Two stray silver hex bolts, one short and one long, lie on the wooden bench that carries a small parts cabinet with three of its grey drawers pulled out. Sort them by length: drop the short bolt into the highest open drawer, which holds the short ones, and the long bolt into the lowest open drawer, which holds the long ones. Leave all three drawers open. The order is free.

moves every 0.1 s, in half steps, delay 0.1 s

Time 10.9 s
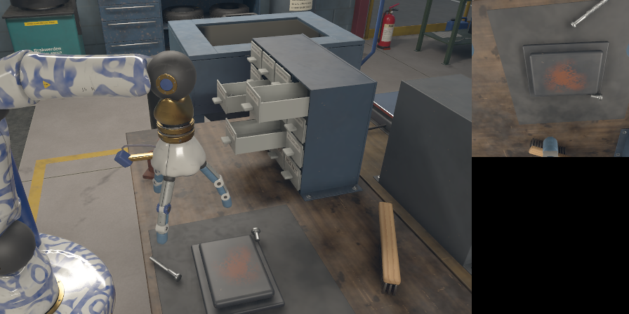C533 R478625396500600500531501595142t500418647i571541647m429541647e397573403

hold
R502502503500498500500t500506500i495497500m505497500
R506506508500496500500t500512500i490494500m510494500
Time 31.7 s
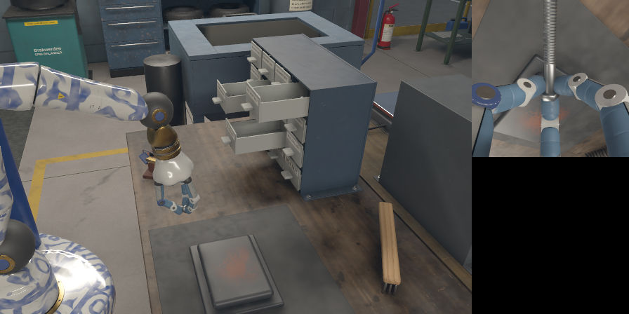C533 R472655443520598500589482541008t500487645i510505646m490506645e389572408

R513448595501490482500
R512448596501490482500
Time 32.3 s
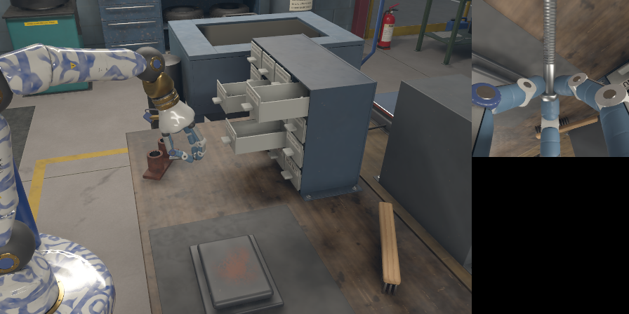C533 R477638473538592502579466551008t500487645i510505646m490506645e396574415

R513448595501490482500e527512543
R513448595500490480500
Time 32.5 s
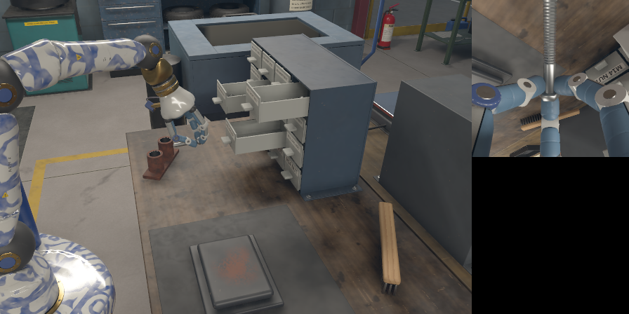C533 R478633483544590504575461553008t500487645i510505646m490506645e400575419

R512450593500490480500
R523458588500490480500
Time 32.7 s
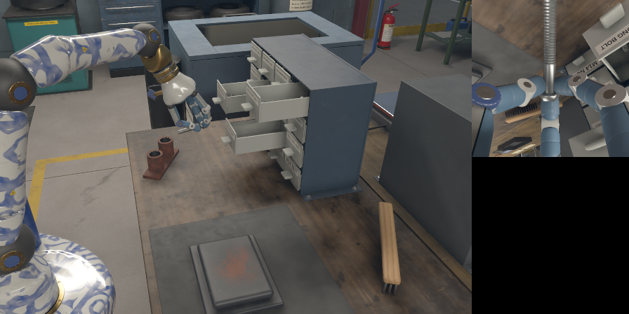C533 R480627494550586505570456556008t500487645i510505646m490506645e403577425

R535466581500490480500
R552480571
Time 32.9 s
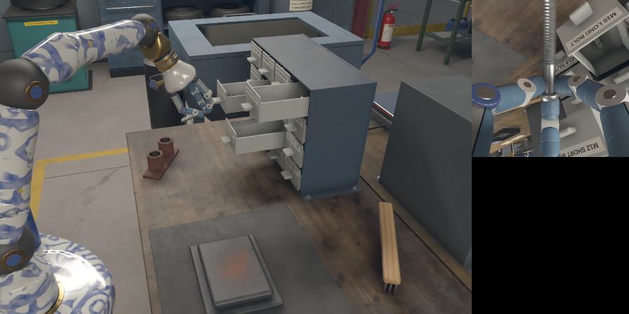C533 R483623503556583507565451559008t500487645i510505646m490506645e407580431

R569494556
R584510542
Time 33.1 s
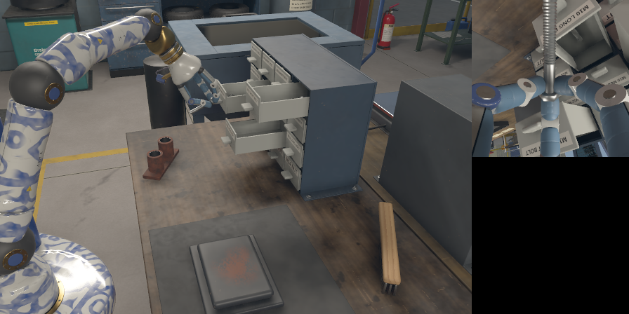C533 R488621511558581507562450560008t500487645i510505646m490506645e413585438

R585518531
R575518521
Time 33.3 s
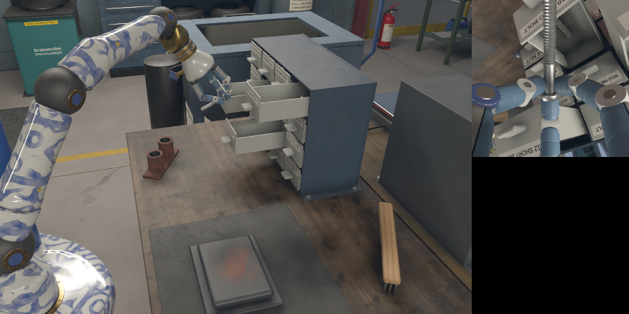C533 R497623515558581507562450560008t500487645i510505646m490506645e419592445

R561516515
R543510511
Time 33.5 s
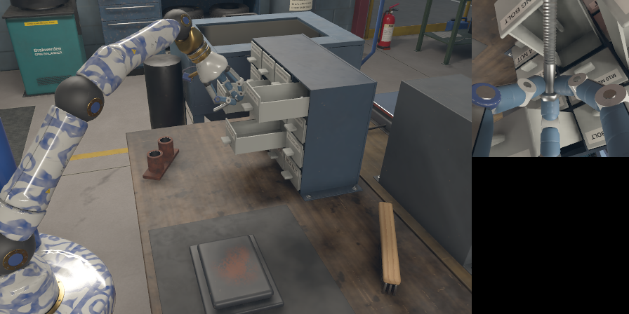C533 R505625517558581507562450560008t500487645i510505646m490506645e424597449

R525506507
R511502502
